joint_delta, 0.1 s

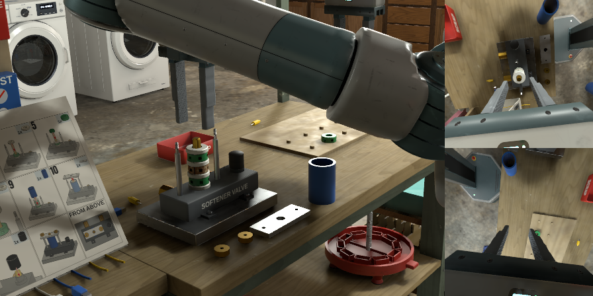R joints 117 54 -97 116 -70 96 -27, 508 -288 239, 0 0 -100, 100 -1 0, 56. L joints 116 34 -105 103 -70 85 -25, 583 155 207, 0 0 -100, -100 1 0, 60. Torso joints 675. Base. Camera -237 949 538, 65 -69 -32, -74 -68 -4

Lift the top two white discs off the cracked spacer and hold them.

R500500500499500500500500 L476500489510478482513500 B500500500
